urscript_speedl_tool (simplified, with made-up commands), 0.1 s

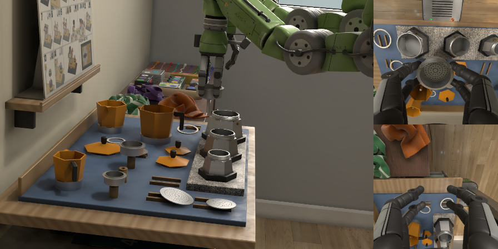R 122 309 1874, 0 100 -1, 100 0 -9, 45, tips 19 -30 147, 18 31 146, -18 30 147, -18 -30 146. L 83 316 1515, 0 100 -1, -11 -1 -99, 54, tips 19 34 146, 18 -35 146, -18 -36 147, -18 35 146. Base. Camera 1329, 2 26 96, 100 -8 0

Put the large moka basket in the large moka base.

right: speedl(in_tool([0.000, 0.000, 0.000, 0.00, 0.00, 0.00]), a=5)
right: rq_move(164)
right: set_thumb([0.000, 0.000, 0.000])
right: set_index([0.000, 0.000, 0.000])
right: set_middle([0.000, 0.000, 0.000])
right: set_ring([0.000, 0.000, 0.000])
left: speedl(in_tool([0.104, -0.177, -0.020, 0.00, 0.00, 0.00]), a=5)
left: rq_move(177)
left: set_thumb([0.000, 0.000, 0.000])
left: set_index([0.000, 0.000, 0.000])
left: set_middle([0.000, 0.000, 0.000])
left: set_ring([0.000, 0.000, 0.000])
set_base([0.000, 0.000, 0.00])
